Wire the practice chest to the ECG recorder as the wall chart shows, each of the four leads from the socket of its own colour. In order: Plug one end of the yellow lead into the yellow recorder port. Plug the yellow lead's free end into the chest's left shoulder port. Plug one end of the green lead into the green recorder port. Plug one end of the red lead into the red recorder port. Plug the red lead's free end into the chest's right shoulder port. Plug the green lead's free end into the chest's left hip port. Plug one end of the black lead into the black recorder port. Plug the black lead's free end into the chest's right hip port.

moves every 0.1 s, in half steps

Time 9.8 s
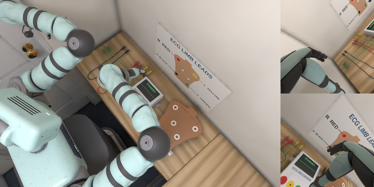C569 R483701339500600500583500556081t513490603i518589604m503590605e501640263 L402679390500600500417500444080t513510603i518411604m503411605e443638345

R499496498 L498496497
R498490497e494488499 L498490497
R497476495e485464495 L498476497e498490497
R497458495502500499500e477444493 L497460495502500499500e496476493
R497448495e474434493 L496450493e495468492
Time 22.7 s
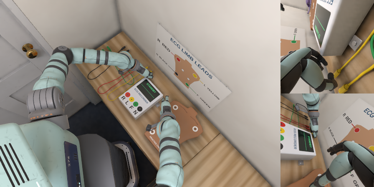C569 R518728312502598517511483598081t513490603i518589604m503590605e505644225 L501760376534585541424500565014t514479590i514442592m505464563e404693366

L507538510500506500500
L505524504
L497520500
hold
hold
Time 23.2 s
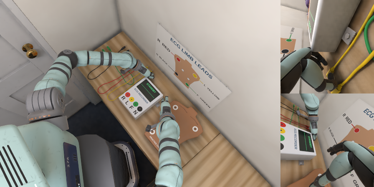C569 R517728311502598517511483598081t513490603i518589604m503590605e505644225 L503765377535586537425502567014t514479590i514442592m505464563e407697364

Li500501499
L493514500508502499500t500497500i500503499
L482500497t501495500i501505500
L469488495
L469486492t500497500i500505500
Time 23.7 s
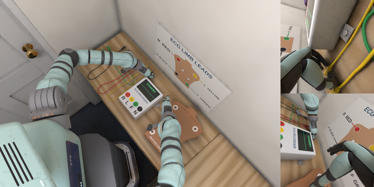C569 R519729312502599517511483598081t513490603i518589604m503590605e505644225 L503766379533586538425499566008t515476590i515446592m505464563e407696365

Li500505500
Lt500499500i501505500
Lt500498500i501505500
Lt500497500i501505500
Lt500497500i500505500
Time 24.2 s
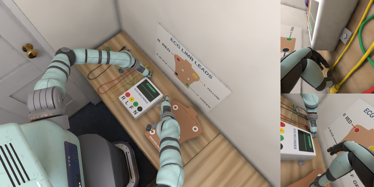C569 R518728312502599517511483598081t513490603i518589604m503590605e505644225 L500764379533586538425500566002t515473590i516452592m505464563e405694365

Lt500496500i500505500
Lt500496500i501504499
L492496491t500500499i500502499
L492488491t501498498i501504497m500500499
L490476490t501496498i501505497m500500497
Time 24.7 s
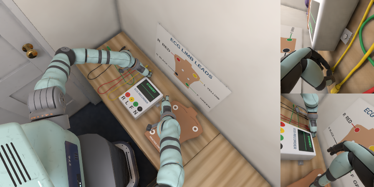C569 R518728312502599517511483598081t513490603i518589604m503590605e505644225 L500763378534586538425500566000t515470590i516456591m505464563e404694366

L490468490i501505498
L493476492t500496499m500500497
Lt500496498i501504498m500500497
Lt500495498i501505498
L501496498t500495498m500500497
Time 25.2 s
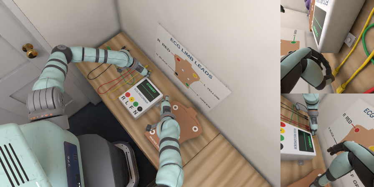C569 R518728312502598517511483598081t513490603i518589604m503590605e505644225 L499759377535585539426500567000t515468589i518459590m505463558e402691367

Lt500496499i499503499
Lt500498500i498501500m500500497
Li498501499m500499499
hold
Lm500500502
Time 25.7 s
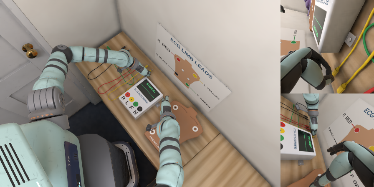C569 R518728312502599517511483598081t513490603i518589604m503590605e505644225 L499759377536585540426500567000t514468590i516459591m505463555e402691367

L500496497i500501499
L495488494499502502500t500501500i500497500
L492482491496506505500t500506501i499491501m500500502
L493484492493512510500t500509500i498487500
L495488496489518512500t500508500m500500502
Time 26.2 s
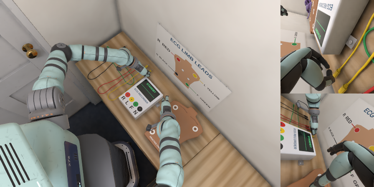C569 R518728312502599517511483598081t513490603i518589604m503590605e505644225 L498757376534587535429499571002t514472591i515451592m505463558e403689368

L497490498488522513500m500500502
L498488496488522513500m500500504
L496488495489518512500
L493488492491514508500
hold
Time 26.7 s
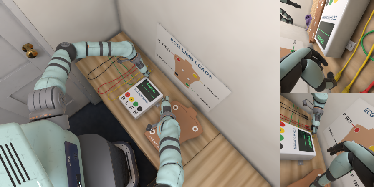C569 R518728312502599517511483598081t513490603i518589604m503590605e505644225 L497755375529594520443500582010t514477590i514445591m505463562e408689368

L497494498499502502500
L497496498
hold
hold
hold
L510512503500490500500
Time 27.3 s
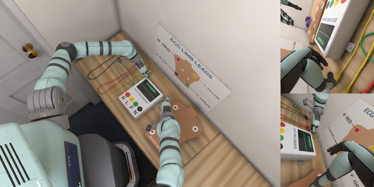C569 R518728312502599517511483598081t513490603i518589604m503590605e505644225 L497755375529594519444500583010t514477590i514445591m505463562e408689368

L521530508500484500500
L521536508500486500500
L517534507502490501500
L511526506503494500500
L506516502501500498500
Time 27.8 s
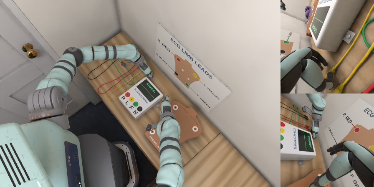C569 R518728312502599517511483598081t513490603i518589604m503590605e505644225 L502765378526594522436500576010t514477590i514445591m505463562e414695365

L504506495500510500500
L504500491500520500500
L503502492
L500506497
L497504498502502501500
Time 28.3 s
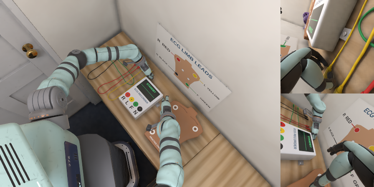C569 R518728312502598517511483598081t513490603i518589604m503590605e505644225 L503767377528594519443501582010t514477590i515445591m505463562e417698364

hold
hold
L496500502t501498500i500501501
L495498504t501496500i501504501
Li500504501
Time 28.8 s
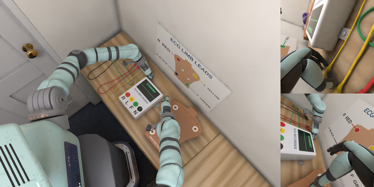C569 R518728312502598517511483598081t513490603i518589604m503590605e505644225 L503767377528594519444500583008t515475590i515445591m505463562e418698364

L496498499t500497501i500504501
L496498499i500504501
Lt500498500i501504500
Li501505500
Lt500502500i500501500
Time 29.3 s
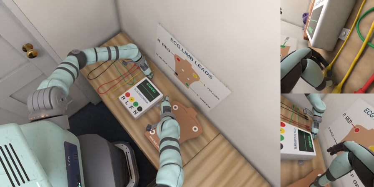C569 R518728312502598517511483598081t513490603i518589604m503590605e505644225 L503766378528594519444500583002t515472591i515450591m506463562e417697364

L498492499t500499499i500502499m500500499
L498484499t501496498i501504498m500500497
L497474498i501503498
L495468496i500503500m500500497
L495476496t500498499i500502500m500500497
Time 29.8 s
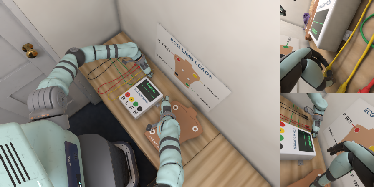C569 R518728312502599517511483598081t513490603i518589604m503590605e505644225 L502762378528594519444500583002t515472590i516452591m506463559e415695366

hold
Lm500500498
hold
L498492496t500496499i500504498
L493474492497496498500m500500499
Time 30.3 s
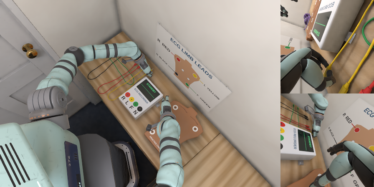C569 R518728312502599517511483598081t513490603i518589604m503590605e505644225 L502761377528594519444500583002t515472590i515452592m506463556e415694366

L487452491491492498500m500499498e478470516
L482432487476480499500i501504498
L480422483461468499500t501495498i501505497m500499498
L480420483454462498500t501494498i501506497
L479422485451460499500t501493497i501507497
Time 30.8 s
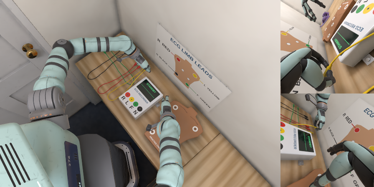C569 R518728312502599517511483598081t513490603i518589604m503590605e505644225 L498744374527596501427520565002t515472590i515452591m506462554e404684370

L479426485450460498500t501492496i501508496m500500499
L480430483450460498500t501491496i502509495
L480434480450458498500e447500488
L475440477450458498500e437514478
L469448467450460498500e435516474
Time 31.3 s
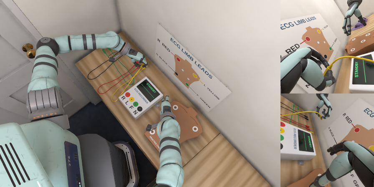C569 R518728312502599517511483598081t513490603i518589604m503590605e505643225 L493726368534588468410541518002t515471590i516452592m506462553e389680368

L465458459450460498500e431508472
L463470453450458498500
L461482449450458498500
L460492443450460498500
L460500440451460499500
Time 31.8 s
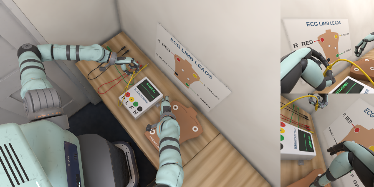C569 R518728312502599517511483598081t513490603i518589604m503590605e505643225 L483719354552567448415538463001t515471590i516452592m506462553e371679360

L460512440451460499500
L460524440452460497500t502492497i501508496
L463544445452460497500t502495498i500505497
L470560453454462498500t501496499i499504498
L479568467460468500500
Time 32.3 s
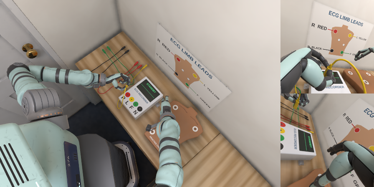C569 R517728312502599517511483598081t513490603i518589604m503590605e505643225 L474728340574541447438512422002t515472591i516452592m506462553e358692342

L487568481470476500500
L492556487484488501500t501495497i501505497
L494540491t501494497i501506497
L496520495500500500500t501493496i501507496
Lt501496499i501504498
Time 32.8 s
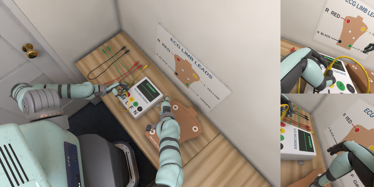C569 R518728312502599517511483598081t513490603i518589604m503590605e505643225 L472741337580534451448500415002t515472590i515452592m506462553e357704327

hold
hold
Lt500496498
hold
hold
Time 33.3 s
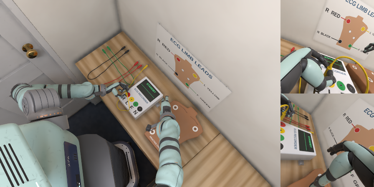C569 R517728312502599517511483598081t513490603i518589604m503590605e505644225 L472741337580534451448500415002t516472591i516452592m506462553e357704327

hold
L506500492503500500500
L514500488504500498500
L517500487505500496500
L518502486505500496500
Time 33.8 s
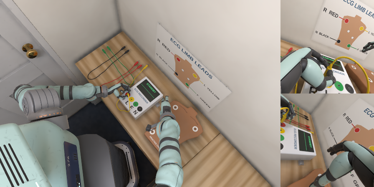C569 R517728312502599517511483598081t513490603i518589604m503590605e505644225 L475742335581534452448503415002t515472591i516452592m506462553e359707326

L518502486505500496500
L515500486505500496500
L509498492
hold
hold
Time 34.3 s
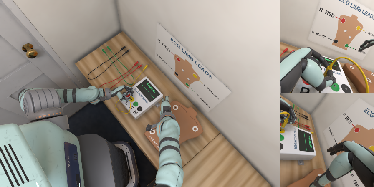C569 R518728312502598517511483598081t513490603i518589604m503590605e505644225 L479743333581534453448507415002t515472591i516452592m506462553e362710324

hold
hold
hold
L497498498
hold
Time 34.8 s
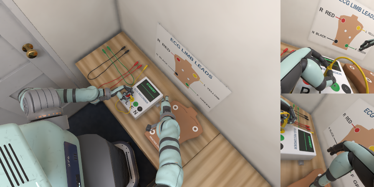C569 R517728312502599517511483598081t513490603i518589604m503590605e505644225 L478743333581534453448506415002t515472591i516452592m506462553e361710324

L498498499
hold
hold
hold
L500498497502500501500
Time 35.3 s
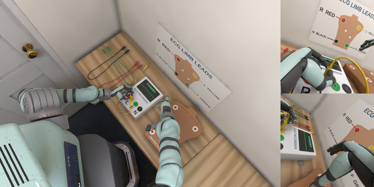C569 R517728312502599517511483598081t513490603i518589604m503590605e505644225 L478743333581534453448506415002t515472591i516452592m506462553e361710323

L500502497
L500506497
L500506497
L498506499
L498506499
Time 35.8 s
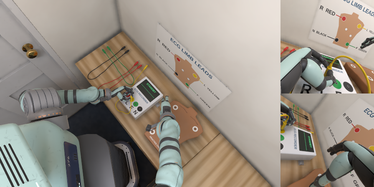C569 R517728312502598517511483598081t513490603i518589604m503590605e505644225 L479746333581535453448507415002t516472591i516452592m506462553e362711322

L498506499
L498506499t500495498i501505497
Lt499494498i501506497
Lt499493497i501507496
Lt499492496
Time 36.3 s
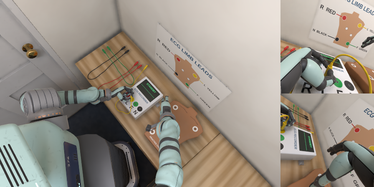C569 R517728312502598517511483598081t513490603i518589604m503590605e505644225 L478747333581535453448507415002t517472591i516452591m506462553e363712321

Lt499490495i501509495
L500500497
L501502496
L501504496
L500506497
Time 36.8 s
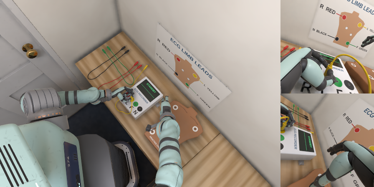C569 R517728312502598517511483598081t513490603i518589604m503590605e505644225 L479747333581535453448507415002t516472590i515452591m506462553e363713321

hold
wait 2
L498502499
hold
hold
Lt499493497i502508496
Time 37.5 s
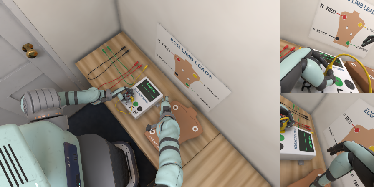C569 R517728312502598517511483598081t513490603i518589604m503590605e505644225 L479748333581535453448507415002t517472590i515452591m506462553e363713320

Lt500498499i501503499
Lt500501500i500499500
Li499498500
Lt499502500i499498500
Lt499503500i499497500
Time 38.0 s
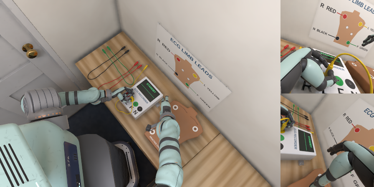C569 R517728312502599517511483598081t513490603i518589604m503590605e505644225 L479748333581535453448507415004t517473590i515451592m506462553e363713320

Lt499506501i499494500m500500501
L498496496t498504500m500501505
Lt498501500m500502506
Lm500501506
L497496500m500500505
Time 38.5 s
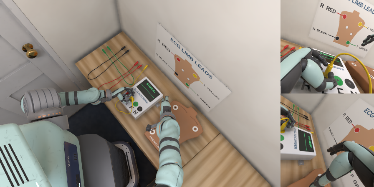C569 R517728312502598517511483598081t513490603i518589604m503590605e505643225 L479748333581535453448507415010t515477591i514445592m506464559e363713319

L484492508
L471486513503502500500
L471482513514508495500e485496477
L477480511527516487500e499512457
L488484506537522480500e518528449
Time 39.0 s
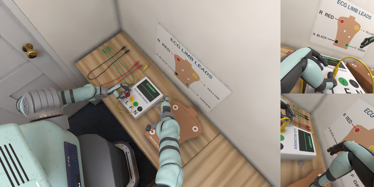C569 R517728312502599517511483598081t513490603i518589604m503590605e505644225 L473745336579536451443517420010t515477591i514445592m506463562e360713314

L496490502545526476500e532534457
L497494500548528476500e536532475
L498492499549528477500m500500501
L498492499549528477500
L497492498547530477500
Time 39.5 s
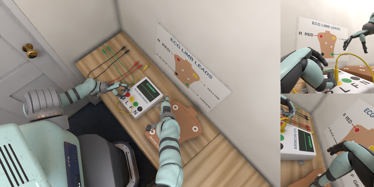C569 R518728312502599517511483598081t513490603i518589604m503590605e505644225 L472744337575542449435561454010t515477591i514445592m506463562e369720309

L496492499548530478500
L497492498549528477500
L500492497548528476500
L498490499548530478500
L497490498548530478500
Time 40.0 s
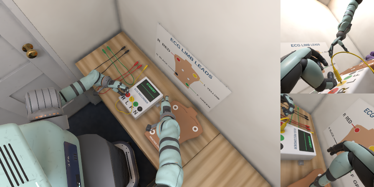C569 R518728312502598517511483598081t513490603i518589604m503590605e505643225 L472742337571550450446584506010t515477591i514445592m506463563e376723317

L497492498548528478500
L498492499548528478500
L497492498547530477500
L497492498548530476500
L498492496549528477500
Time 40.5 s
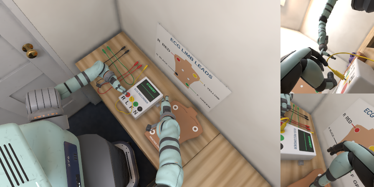C569 R518728312502599517511483598081t513490603i518589604m503590605e505643225 L471741337570556455473578556010t515477591i514445592m506463563e382722327

L497492498548528478500
L497492498548528478500
L497492498548528478500
L497492498547528477500
L497492498547528477500
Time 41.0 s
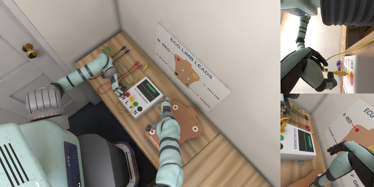C569 R518728312502599517511483598081t513490603i518589604m503590605e505643225 L471740337572559463507546589010t515477591i514445592m506463563e384719334

L495490496549528477500
L495490496549528477500
L496492495545528479500
L493498490531520485500
L492502487516510492500
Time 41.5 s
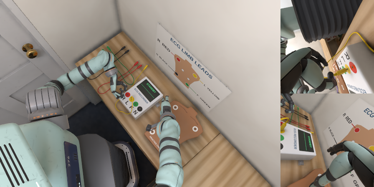C569 R518728312502599517511483598081t513490603i518589604m503590605e505643225 L470739337575559470535503594010t515477591i514445592m506463563e385718336

L502506487
L512512487502500501500
L518514489
L520512490500500500500
L512506494
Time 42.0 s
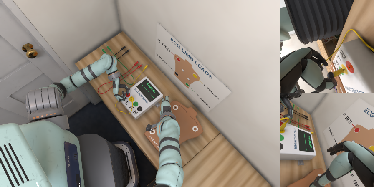C569 R518728312502599517511483598081t513490603i518589604m503590605e505643225 L473743334575559470537500593010t515477591i514445592m506463563e388721334

hold
hold
L509496494
L520494493
L526494492
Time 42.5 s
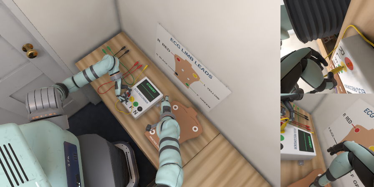C569 R517728312502599517511483598081t513490603i518589604m503590605e505643225 L476743333575559470537500593010t515477591i514445592m506463563e391722334

L523496492
L512496494
L502496497
hold
hold
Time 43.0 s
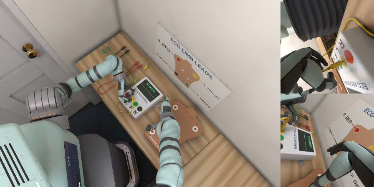C569 R518728312502599517511483598081t513490603i518589604m503590605e505643225 L480743332575559470537500593010t515477591i514445592m506463563e393722334

Lt500495500i501505500
hold
Li500505500
Li500505500
Li500505500
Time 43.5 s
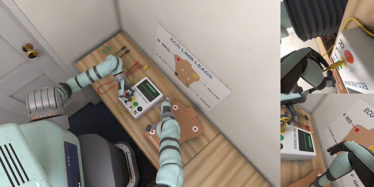C569 R518728312502599517511483598081t513490603i518589604m503590605e505643225 L480743332575559470537500593002t515472591i515450592m506463563e393722334

Lt500499500i501505500
Lt500497500i501505500
Lt500496500i500500499
Lt500498500i500499500
Lt500498498i500503498m500500499
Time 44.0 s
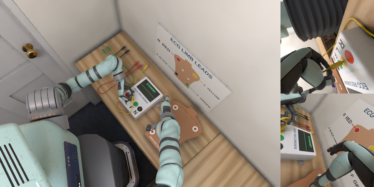C569 R518728312502599517511483598081t513490603i518589604m503590605e505643225 L480743332575559470537500593000t514470591i516453592m506463563e393722334

Lt501496497i501507497m500500497
Lt501495496i502508496
Lt501495497m500500497
Li501506497m500500497
hold
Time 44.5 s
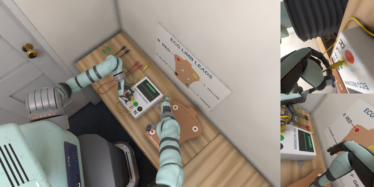C569 R518728312502598517511483598081t513490603i518589604m503590605e505643225 L480743332575559470537500593000t515470590i518455591m506463559e393722334

Lm500500497
hold
hold
Lm500500498
L497498498
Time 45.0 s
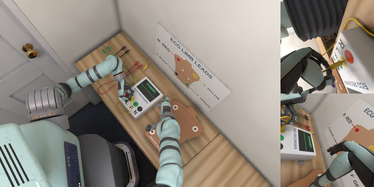C569 R518728312502599517511483598081t513490603i518589604m503590605e505643225 L480743332575559470537500593000t515470590i516456591m506463555e393722334

hold
L495500496m500499498
L495502496
hold
hold
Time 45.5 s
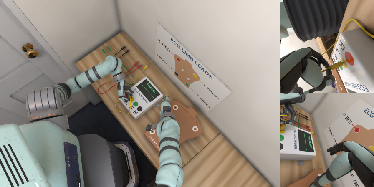C569 R517728312502598517511483598081t513490603i518589604m503590605e505643225 L479743332575559470537500593000t515469589i516456591m506462553e393722334

hold
L502498497t501492497i501508496
L502498494t501491496i501509495
L502500494
L501502496i501509495
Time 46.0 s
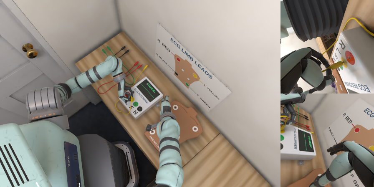C569 R518728312502598517511483598081t513490603i518589604m503590605e505643225 L480743332575559470537500593000t515469589i517456591m506462553e393722334

L500506500
L499510502
L499512502
L502512501
L502514501
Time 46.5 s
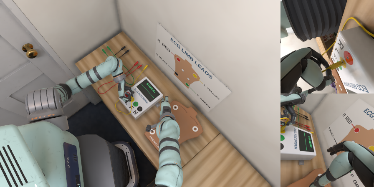C569 R517728311502598517511483598081t513490603i518589604m503590605e505644225 L480744332575559470537500593000t514469589i516456591m506462553e394723334

L500516503
hold
hold
hold
L497504500t501492497i501508496
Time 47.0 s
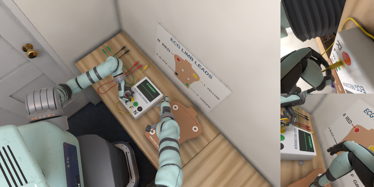C569 R517728311502598517511483598081t513490603i518589604m503590605e505644225 L480745332575559470537500593000t514469589i516456591m506462553e394723334

L496502499t501494498i501507497
L497498498t501496499i500506498
L496496499i500505498
L498492499t501497499i500504498e502504497
L500488497m500500501
